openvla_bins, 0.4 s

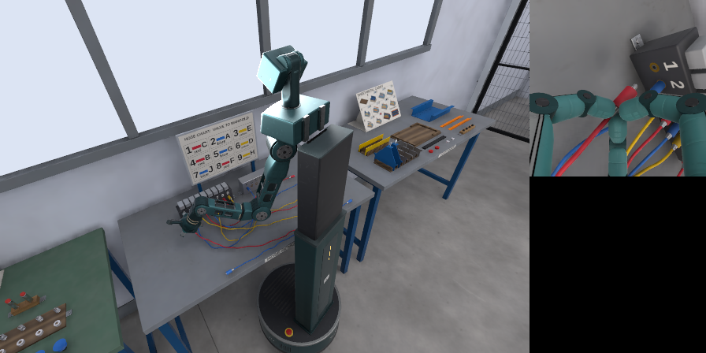R -380 245 1296, -32 28 90, 46 -79 41, 6, tips 0 -12 136, 9 5 134, -10 6 137. Base. Camera 1030, -8 -78 -62

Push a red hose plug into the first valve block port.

117 121 165 130 140 139 0 128 129 128 127 128 128 129 128 127 128 128 128
